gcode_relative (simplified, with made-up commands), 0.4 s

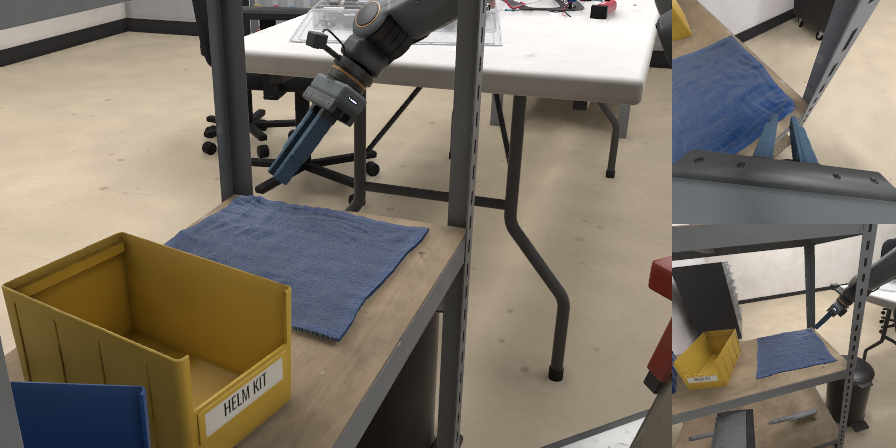R 599 540 614, 0 66 -75, 99 -9 -7, 22. Camera -504 954 1039, 83 -38 -40, -42 -91 -1

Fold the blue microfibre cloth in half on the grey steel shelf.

G91 G1 X6.3 Y31.1 Z-12.1 A-4.5 B-2.2 C-5.4 S22.0
